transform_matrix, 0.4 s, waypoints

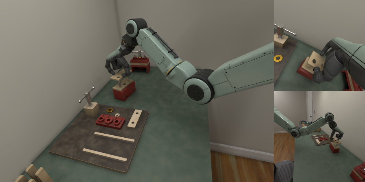R 741 -288 949, -1 0 -100, 97 -23 -1, 31, tips 22 22 132, 21 90 133, 8 54 76, -13 52 68. Base. Camera 398 342 1302, 31 -78 -54, -94 -32 -9
matrix: 0.229 0.973 -0.014 0.741 0.973 -0.230 -0.004 -0.288 -0.007 -0.012 -1.000 0.949; gripper: 0.031; thumb: 0.022 0.022 0.132; index: 0.021 0.090 0.133; middle: 0.008 0.054 0.076; ring: -0.013 0.052 0.068
base: 0.000 0.000 0.000

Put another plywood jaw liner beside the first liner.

matrix: 0.229 0.973 -0.013 0.739 0.973 -0.230 -0.004 -0.288 -0.007 -0.012 -1.000 0.945; gripper: 0.016; thumb: 0.023 0.046 0.124; index: 0.025 0.068 0.124; middle: 0.008 0.054 0.077
